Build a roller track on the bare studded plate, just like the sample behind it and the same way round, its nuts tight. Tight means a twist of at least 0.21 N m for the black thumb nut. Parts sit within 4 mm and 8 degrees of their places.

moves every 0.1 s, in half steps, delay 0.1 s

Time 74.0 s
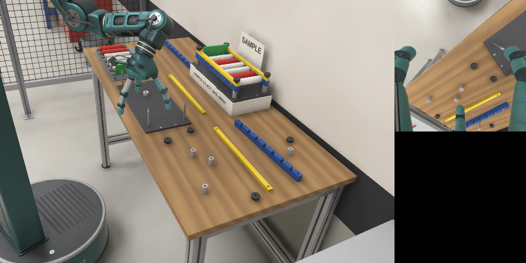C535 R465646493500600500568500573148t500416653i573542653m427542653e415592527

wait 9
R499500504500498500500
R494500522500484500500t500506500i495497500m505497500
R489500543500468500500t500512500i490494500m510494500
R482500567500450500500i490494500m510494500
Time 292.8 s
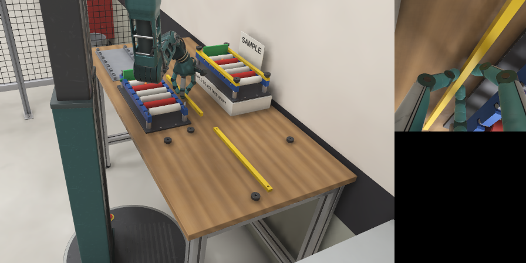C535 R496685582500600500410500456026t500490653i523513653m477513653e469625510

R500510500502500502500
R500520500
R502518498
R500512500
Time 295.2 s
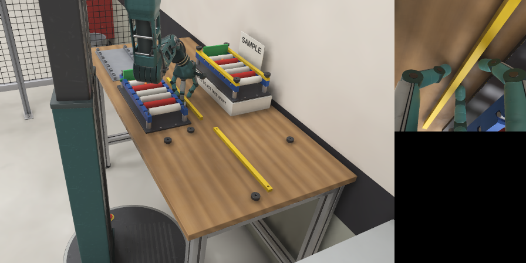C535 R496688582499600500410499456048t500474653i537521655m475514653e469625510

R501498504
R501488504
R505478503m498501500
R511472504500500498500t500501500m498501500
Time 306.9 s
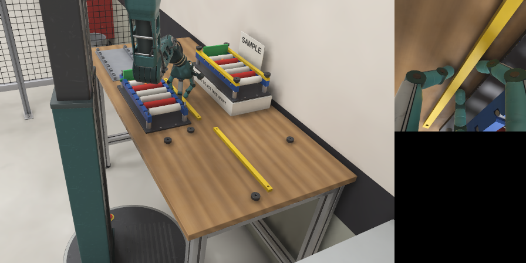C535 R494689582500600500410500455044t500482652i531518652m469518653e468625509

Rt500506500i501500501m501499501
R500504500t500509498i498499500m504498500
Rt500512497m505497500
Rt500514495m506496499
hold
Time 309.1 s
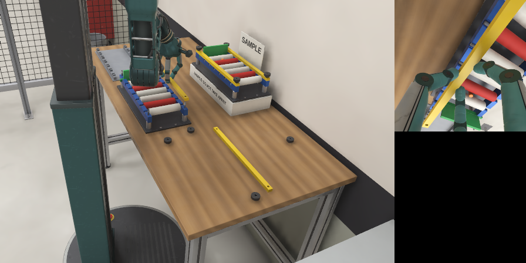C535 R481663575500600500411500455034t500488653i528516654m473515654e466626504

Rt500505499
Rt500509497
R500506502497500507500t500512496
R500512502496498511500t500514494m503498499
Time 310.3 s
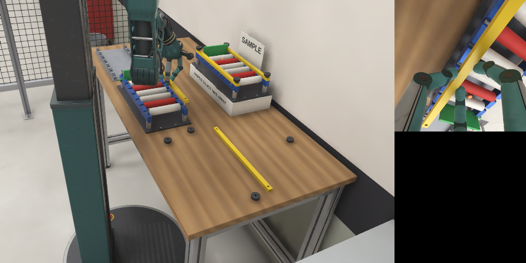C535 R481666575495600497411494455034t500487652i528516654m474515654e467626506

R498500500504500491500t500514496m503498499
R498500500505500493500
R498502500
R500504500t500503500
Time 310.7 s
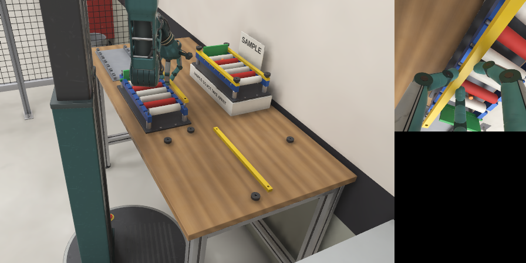C535 R481666575499600500411499454034t500488653i528516654m473515654e466626504

R502506500t500504499
R502508500t500506498
R500508498t500509495
Rt500512493
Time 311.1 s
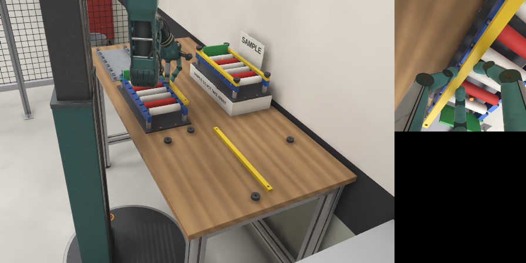C535 R481667575499600500411500455034t500487654i528516654m474515653e466626504

R500502500t500513492
hold
hold
R500504500t500503500
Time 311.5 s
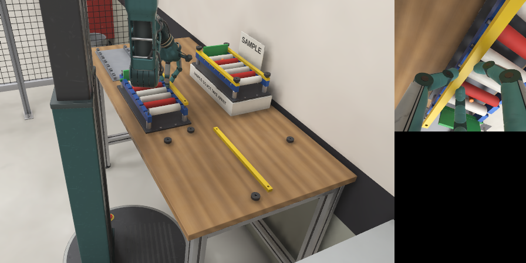C535 R481668575500600500411500455034t500488652i528516654m473515653e466626503

R500512498t500504500
R500514498t500506499
R500510500t500509497
R500506500t500512495
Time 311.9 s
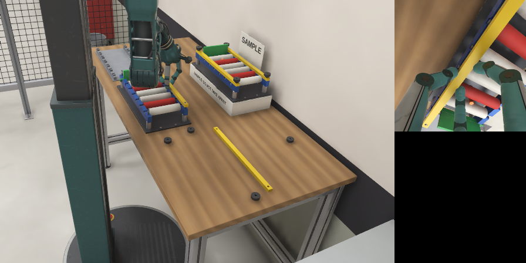C535 R481670575500600500411499455034t500487654i528516654m474515653e466626503

R500502500t500514493
hold
hold
R500506500t500503497
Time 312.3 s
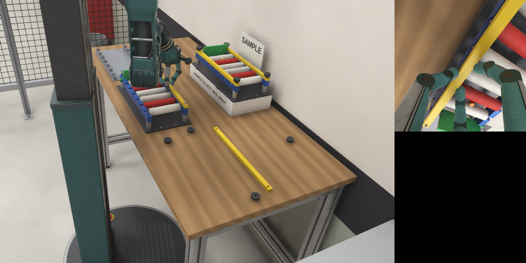C535 R481671575500600500411500455034t500488654i528516654m473515653e466626502

R500512500t500504496
R500510500t500506494
R500504500t500509494
Rt500511494
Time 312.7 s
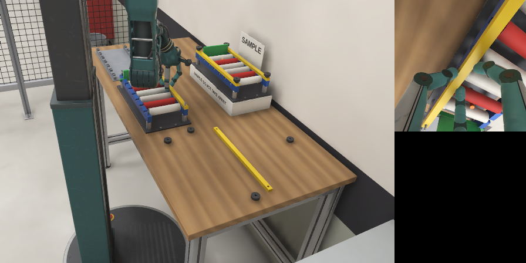C535 R481672575500600500411499455034t500487652i528516654m474515653e466626502

Rt500513495
Rt500504500m502499499
R500498500t500501500i499500500m501499500
Rt500499499i501500500m499500500
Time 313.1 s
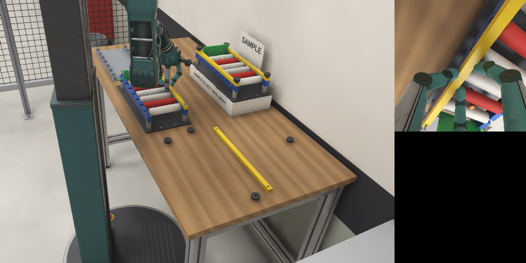C535 R481672575500600500411500455034t500488652i528516654m473515654e466626502

R500496500t500499498i501501500m499501500
R500494500t500499499i502501500m498501500
R497488503t500498499i503502500m497502500
R489480504500502498500t500493500i505503500m495503500
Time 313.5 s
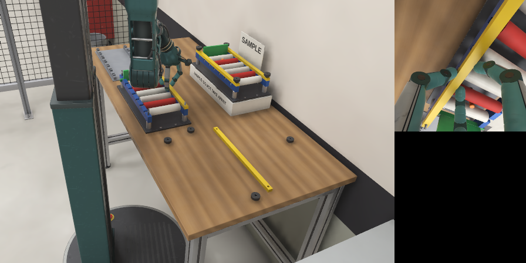C535 R481672575500600500411500455037t500485652i529517654m473516654e466626502

R469472507t500482500i508505499m492505499
R443468512500502500500t500481501i506504499
R417474516i503502499m497502499
R395484516i499499499m501499499
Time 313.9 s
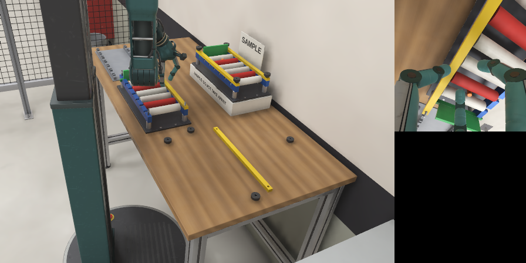C535 R474666577500600500410501456058t500470652i536521653m466520653e465626506

R383494515i497498500m503498500
R380504514i496497500m504498500
R392514513i496498500
R413520513
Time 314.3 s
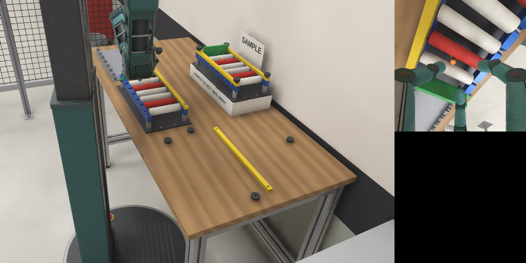C535 R450664580501600500410501456059t500464652i534520653m467519652e458624513

R443522510
R471522508
R491516506
R503510503
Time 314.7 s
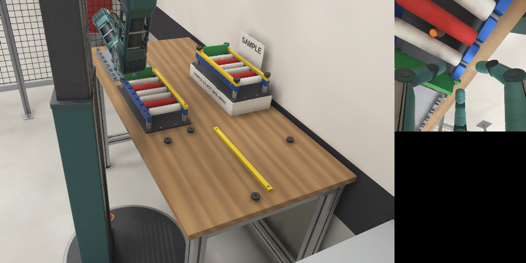C535 R436669582501600500410501456056t500464652i532518653m469518652e453622518

hold
hold
hold
hold
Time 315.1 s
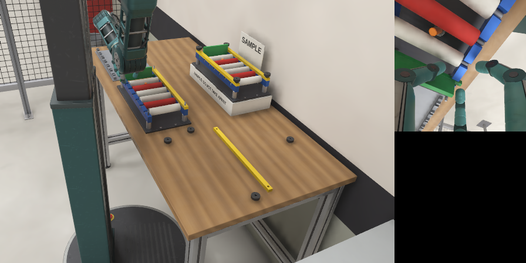C535 R437670583500600500410500456056t500464652i532518653m469518652e453622518

R505500503
R511500506
R514500507
R513500505
R511500504
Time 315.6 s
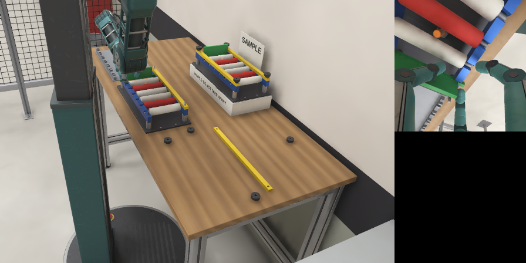C535 R439670584500600500410500456056t500464652i532518653m469518652e453622519

R509500504
R507500503
R504500501
R502500502
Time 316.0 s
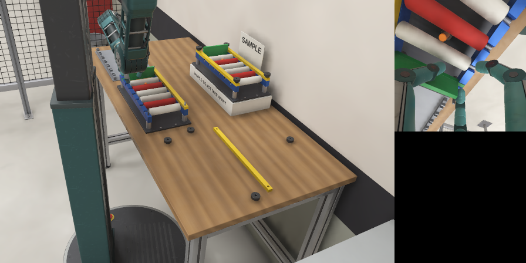C535 R441670585500600500410500456056t500464652i532518653m469518652e454622519

hold
hold
hold
R500474500t500499500m499501500
R505446495500498500500
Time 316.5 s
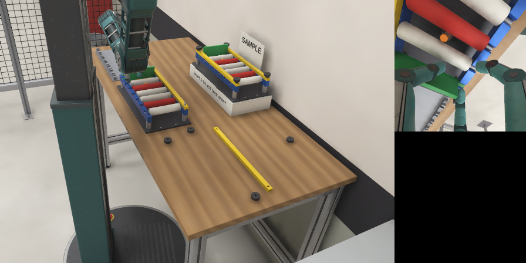C535 R441670585500600500410500456056t500464652i532518653m469518652e454622519

R527436474500488500500
R557444449500480500500
R579466430500476500500
R589490419498474500500
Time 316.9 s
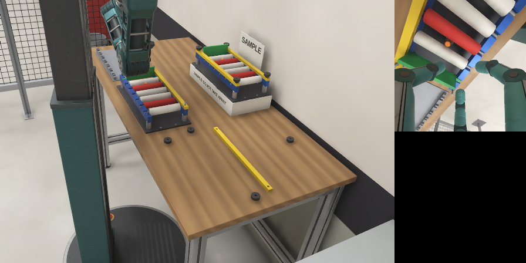C535 R446659580500600500414500449057t500463653i532518653m468519653e457624514

R593504417498478500500
R593508417500486498500
R591510417500496498500
R590510415500506498500
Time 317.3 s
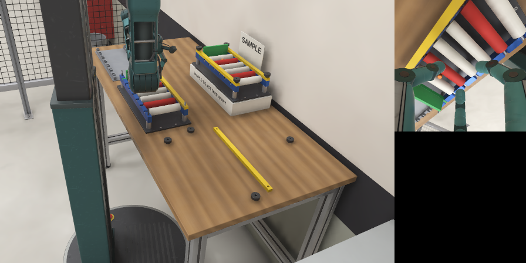C535 R466658562500600500423500436057t500463653i532518653m468519653e467627492

R591510417500520498500
R591510417500534498500
R587510422500546498500
R584510425500554498500
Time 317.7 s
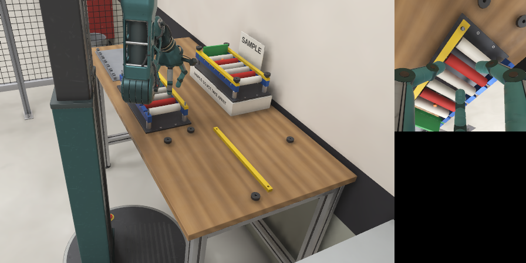C535 R486660544500600500415499447057t500463653i532518653m468519653e464624473

R581510427500562498500
R579508430500570498500
R579508430498576498500
R579510432498580498500
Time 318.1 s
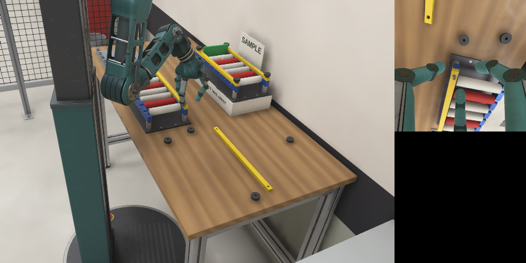C535 R503662528499600501401499489057t500463653i532518653m468519653e453622472

R578510434498580498500
R576508435498582498500
R574506435498582498500
R572506437498582498500
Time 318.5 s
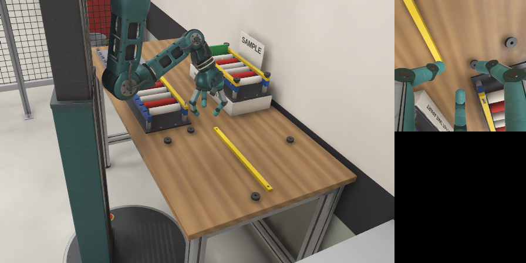C535 R519664514499600501411499546057t500463653i532518653m468519653e453625485

R572508437498582498500
R572508437498582498500
R573512439498582498500
R571522442496578499500
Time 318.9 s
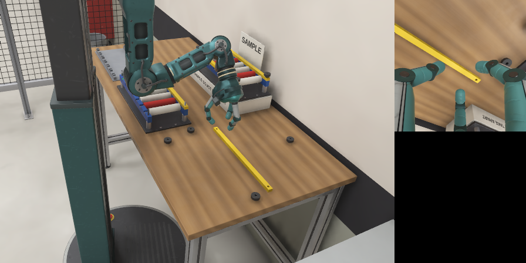C535 R534665500500600501453499588057t500463653i532518653m468519653e466627494

R564548447496568501500
R550570456498554500500
R527574476498532498500
R509562492
